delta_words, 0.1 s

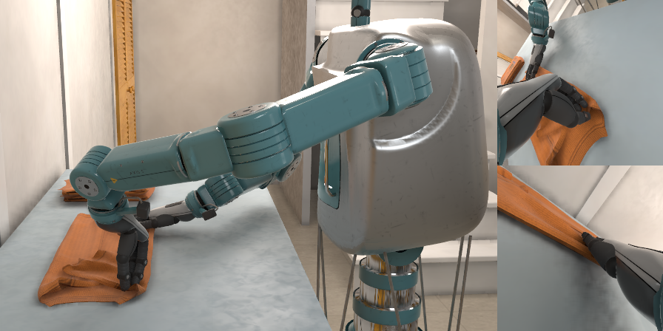R -216 510 1378, -33 94 -8, -93 -31 18, 31, tips 55 104 74, 27 144 96, 3 155 99. L -207 448 1061, -6 98 -17, -28 -18 -94, 10, tips 15 -34 124, 21 -58 125, 4 -60 125. Base. Camera 1247, 0 22 98, 100 -1 0

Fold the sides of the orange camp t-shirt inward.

R left 5 down 3 ccw 4 tipright 1 close 4t500500500i500500500m500493508 L right 20 down 5 away 2 ccw 4 open 4t500500500i501493502m500499501
